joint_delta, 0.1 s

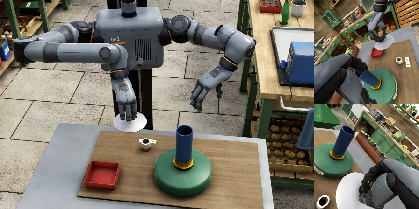R joints 89 64 -65 112 -108 77 -118, 518 -38 225, 1 1 -100, 99 15 1, 19, tips 16 28 123, 25 64 125, 6 63 124, -14 58 121. L joints 59 69 -22 97 109 -91 -25, 569 232 303, -1 -1 -100, -35 94 0, 87, tips 17 5 124, 28 -99 125, 6 -99 125, -17 -99 121. Torso joints 599. Base. Camera 1660 -72 1143, -79 9 -61, 12 99 -1

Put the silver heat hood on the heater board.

R450558486577466470531485t503517495i499489497m500495498r500501500 L574389447385482450377501t500500500i500500500m500500500r500500500 B500500500
